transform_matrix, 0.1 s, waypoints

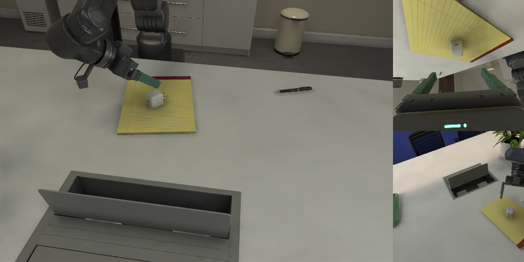R 153 -466 869, 54 55 -64, -71 71 0, 110. Camera 388 -1189 1290, -9 77 -64, 99 14 3
matrix: -0.453 -0.709 0.540 0.153 -0.453 0.705 0.545 -0.466 -0.767 0.002 -0.641 0.869; gripper: 0.110

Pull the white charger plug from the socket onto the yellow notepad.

matrix: -0.453 -0.709 0.540 0.153 -0.454 0.705 0.545 -0.466 -0.767 0.002 -0.641 0.873
